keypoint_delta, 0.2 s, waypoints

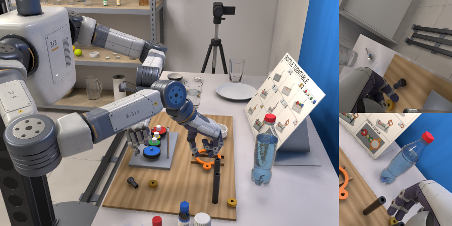R 94 532 783, 0 100 0, 97 0 22, 21, tips 15 28 124, 24 65 125, 6 65 125, -10 40 66, -21 39 60. L -90 595 908, 22 97 -7, 49 -5 87, 19, tips 15 -23 124, 15 -71 125, 6 -43 74, -10 -40 66, -22 -39 60. Camera 689, 0 46 89, 100 0 0

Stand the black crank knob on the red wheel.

R501503480496500500505500499t500501500i500500500m500500500r500500500l500500500 L480508460511498480490499484t500500500i500500500m500499500r500500500l500500500
